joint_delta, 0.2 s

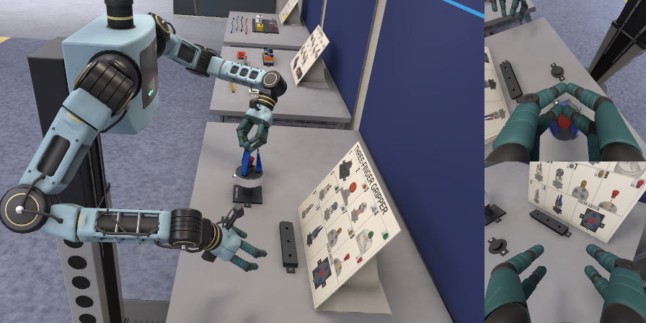R joints -38 30 17 123 68 -49 43, 386 -275 139, 62 46 -64, 60 -80 0, 60, tips 19 -38 131, 19 38 131, -19 38 131, -19 -38 131. L joints 38 50 -50 100 102 -87 6, 378 134 207, -36 -58 -74, -85 53 0, 0, tips 18 8 131, 19 -5 131, -19 -10 131, -19 2 129. Torso joints 873. Base. Camera 341 -1060 837, 2 87 -50, 100 1 6

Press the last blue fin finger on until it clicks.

R503501499500498498504499t500500500i500500500m500500500r500500500 L495495496490495504492500t500497498i500506497m500506498r500498500 T499 B500500500
